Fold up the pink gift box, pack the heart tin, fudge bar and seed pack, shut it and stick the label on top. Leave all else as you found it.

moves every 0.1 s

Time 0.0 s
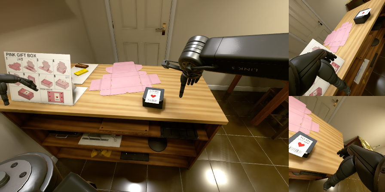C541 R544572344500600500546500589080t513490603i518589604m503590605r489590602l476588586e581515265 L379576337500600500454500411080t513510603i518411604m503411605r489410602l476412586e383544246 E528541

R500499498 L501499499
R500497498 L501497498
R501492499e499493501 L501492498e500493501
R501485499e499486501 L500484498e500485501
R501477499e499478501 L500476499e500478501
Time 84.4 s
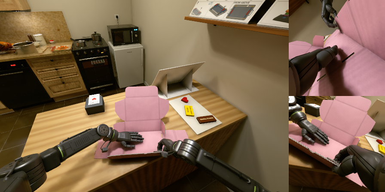C539 R523648317465593488489508599006t512530603i519551603m506548604r492534549l482533544e602612255 L480668337522597504404523485037t548423562i523377579m506370584r486378581l466396571e412601277 E496539

Ri500498500r500501498 Li500502502m499508509r499501502
Rt502516494i500498500m498486494l500501499 Lm496509510r498501502
R499500499 Li500496493m494511511
Rt502517493i500497499m498484492r499501499l500501499 Lm493511511r499502502
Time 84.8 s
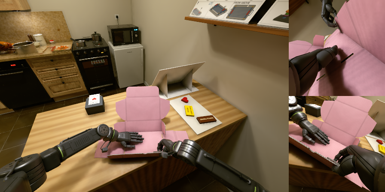C539 R522648317465593489489508599005t512531603i519550603m502548605r492535548l482534543e603612255 L480669337522597504404522485037t548423562i523378579m504370584r485377581l466396571e413601277 E496539

Rt503513495i500498499m501488494 Lm493509509r499499498
Rt501505499i500499500m501496498r500501500 Li500498498r499497495
Rt499500500i500501500m499501500r501499501l500499501 Li500500501m494508508r500498496
Rt500499500i500502500m500502500 Li500502502m495508507r501501501
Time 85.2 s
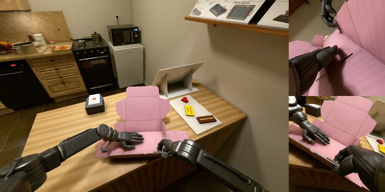C539 R522648317465593488489508599007t512529604i519550603m504548605r492535548l482534543e603612255 L480669337522597504404522486038t548423562i523376577m502369583r484376578l466396571e413601278 E496539

Rt500499499i500503500m500503500 Li500503504m496508508r501502504
Rt501498499i500504500m500503500 Li500501501m498509510
Rt500494500i500507501m500508500r500500501l500500501 Li501497495m499512512
Rt501486500i500514502m500516500r499500503l500500502 Li501496494m500513513r501501501
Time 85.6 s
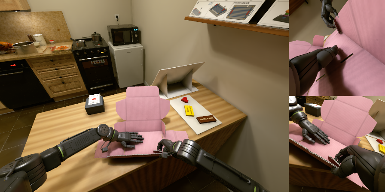C539 R522648317465593488489508599018t512524604i519556603m504555605r492534549l482534544e603612255 L480669337522598504404522486037t548423562i523378579m503370584r485377581l466396571e413601278 E496539

Rt501479500i501521502m501519500r499499503l500499502 Lm500514513r501498497
Rt501478500i501526501m501518500r500498503l500500502 Li500497496m500514513r500496493
Rt500484500i500522499m501514500r500499503l501499504 Li500501501m500514513
Rt500492500i500510499r500500502 Li499502503m500513512r499496494
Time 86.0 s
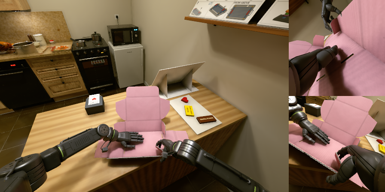C539 R522648317465593488489508599067t513501604i520585605m505576605r492533553l482533548e602612255 L480668337522597504404522485037t548423562i523376577m504370584r485375578l466396571e413601277 E496539

Rt500498500i500501500l501500503 Li499504505m499512512r499499499
Rr500500501 Lr500501501
Rr500500501 Li500502502m498511511r500502502
Rr500500501 Li500502502m497512512r500503504
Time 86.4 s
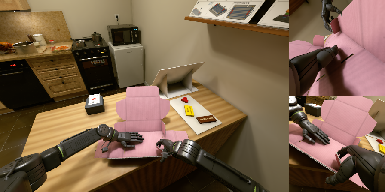C539 R522648317465593488489508599069t513500604i520585605m505579605r492533554l482533550e603612255 L480669337522597504404522485036t548423562i522379580m504370584r485377580l466396571e413601277 E496539

R500499499i500499501
R496496498498500498500r500501501 Li500503503
R493491496497501497500 Li501504504m497513513r500501501
R490488495496501497500i500498500e491501515 Lm497514513r500497496
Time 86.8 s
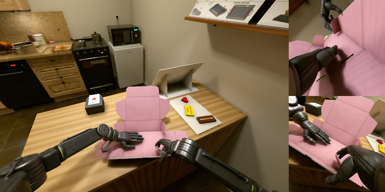C539 R521646316467593486490511599068t513500604i520584606m505579605r492534555l482533550e601613256 L480668337522597504404522485035t548423562i522380581m504370585r485378581l466396571e413601278 E496539

R489487495496501497500i500499500e492499518 Li501503504r500496493
R489487495495501496500e492498521 Lm497512511r500499497
R488486494495501496500m501500500e492496523 Lr500501501
R487486494495500497500i500498499e497485531 Li501502502m498512511
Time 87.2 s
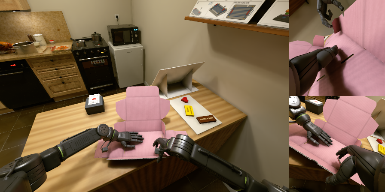C539 R517642314471594482492517598068t513500604i520583606m505579605r492534555l482533550e598612263 L480668337522597504404523486035t548423562i523380582m503371585r485378581l466396571e413601277 E496539

R488486494496500497500i500497499e503472540 Lm498513512
R489486494496500497500i500496499e506461547 Li500501501
R491487495495501496500i500498500e504455549 Lr500498498
R491487495495501496500e499453546 Li500501501m498512512
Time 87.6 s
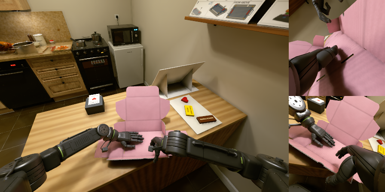C539 R513637311475594477493522597066t513500604i520579605m506579605r492534555l482533550e599601278 L480668337522597504404523486035t548423562i522380581m504371585r485377581l466396571e412601277 E496539

R492488495495502496500e496456540 Lr500499499
R495491496e496469526 Li500501501r500501501
Lr500502502
Lm498512511
